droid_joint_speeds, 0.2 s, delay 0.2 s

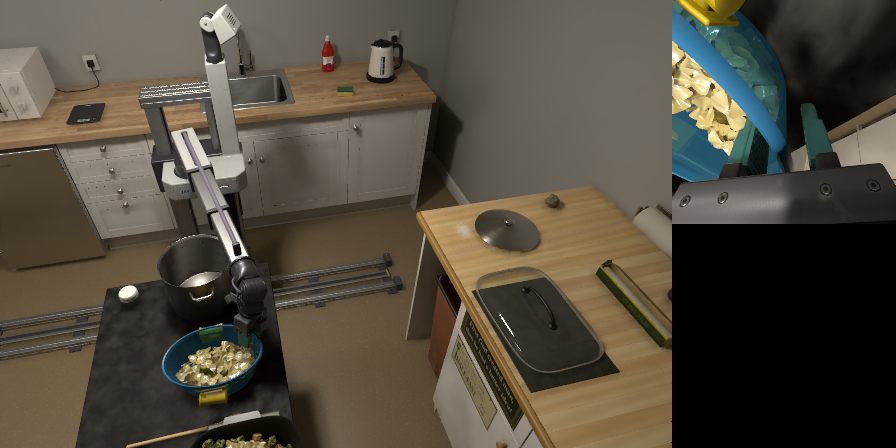R joints -13 231 231 -14 -81 -32, 927 158 929, 20 -20 -96, -69 66 -28, 34. Torso joints 634. Base. Camera 1758 237 2107, -73 17 -67, 23 97 0

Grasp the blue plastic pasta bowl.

[0.01, 0.000, 0.000, 0.00, 0.00, 0.00, 1.00, 0.000, 0.000, 0.001, 0.00]
